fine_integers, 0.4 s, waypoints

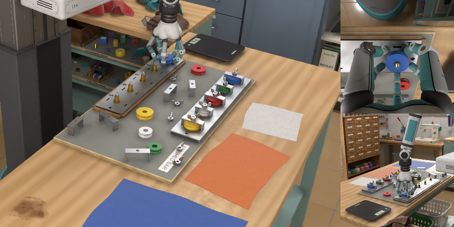R 374 216 46, 0 0 -100, 72 69 0, 63, tips 0 -40 146, 38 -12 146, 23 32 146, -23 32 146, -38 -12 147. Camera 1429 -1388 997, -45 72 -53, 82 57 7
37443,21639,4638,-12328,-28871,40,6294,0,-3970,14640,3751,-1208,14628,2315,3171,14616,-2321,3190,14623,-3819,-1243,14678

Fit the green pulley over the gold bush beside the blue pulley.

37883,21008,7160,-12276,-28922,-4,6011,0,-3887,14644,3553,-1158,14628,2268,3121,14647,-2275,3137,14623,-3522,-1151,14590
